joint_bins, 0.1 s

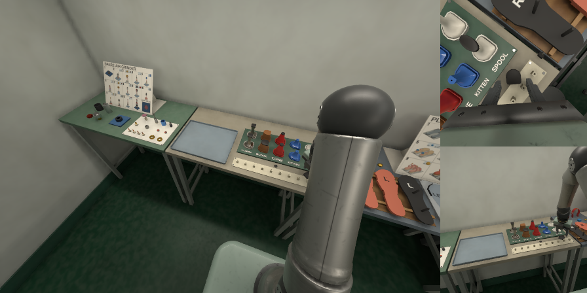R joints -12 35 -24 113 10 25 33, 543 -101 56, 16 -18 -97, -75 -66 0, 54. Torso joints 539. Base. Camera 7 176 706, 63 22 -75, 33 -94 0

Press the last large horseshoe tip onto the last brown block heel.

130 131 130 127 129 126 127 125 128 128 128 128
